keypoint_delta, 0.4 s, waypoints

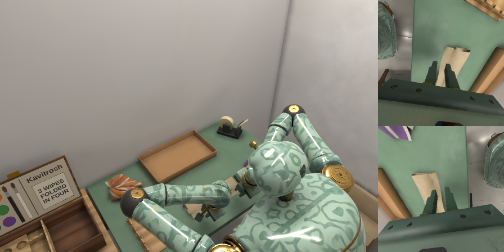R 177 1031 808, -21 93 30, 53 37 -76, 20. L 30 1032 712, -21 93 31, -54 -37 75, 20. Base. Camera 1087, -2 64 77, 100 4 0

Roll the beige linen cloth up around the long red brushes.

R483499523520519471531507457 L484498524521520470531508455 B500500500
